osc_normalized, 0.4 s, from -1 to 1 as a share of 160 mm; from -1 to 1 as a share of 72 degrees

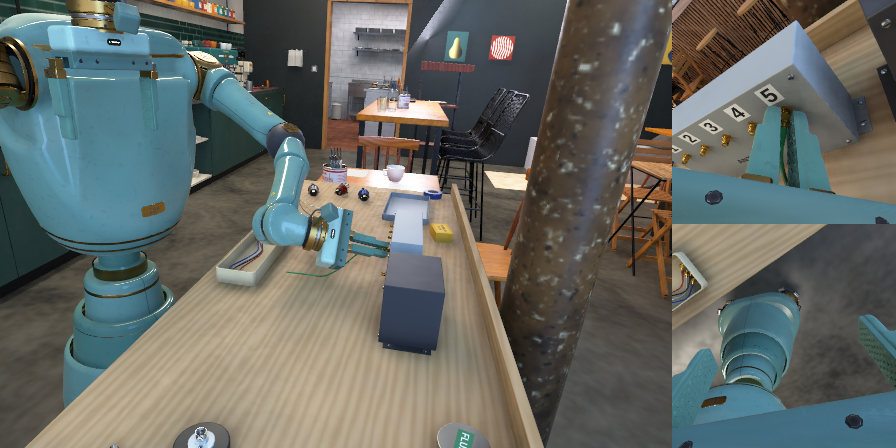R 385 -224 1161, 0 0 -100, 0 -100 0, 110. L 659 125 921, 78 58 -24, 21 -60 -77, 7. Base. Camera 947 -591 1255, -45 82 -35, 87 50 5

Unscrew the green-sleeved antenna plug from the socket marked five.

[0.000, 0.000, 0.000, 0.000, 0.000, 0.000, -1.00, -0.001, 0.008, -0.004, -0.610, -0.207, -0.001, 0.91, 0.000, 0.000, 0.000]
